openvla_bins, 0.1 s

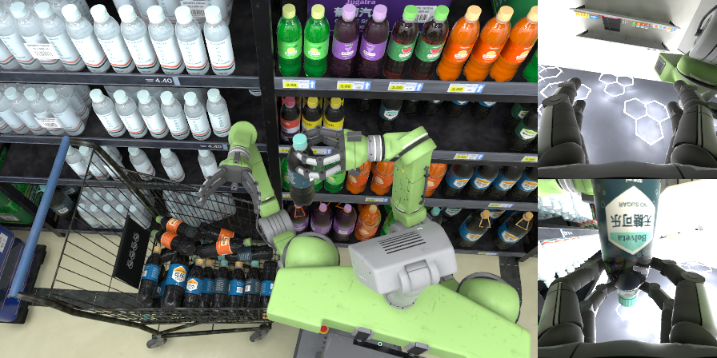R 74 -62 1067, -99 4 12, -4 80 -60, 54, tips 19 -34 146, 18 36 146, -18 21 146, -18 -20 146. L -101 58 1196, -9 72 -68, 99 13 0, 126, tips 18 73 147, 18 -73 147, -18 -74 147, -18 73 147. Base. Camera 2432, -5 -46 -88

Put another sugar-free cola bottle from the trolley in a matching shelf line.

139 122 142 136 130 138 79 128 128 128 128 128 128 128 128 128 128 127 128 114 136 137 140 135 145 255 128 128 128 128 128 128 128 128 128 128 128 128 128 128 128
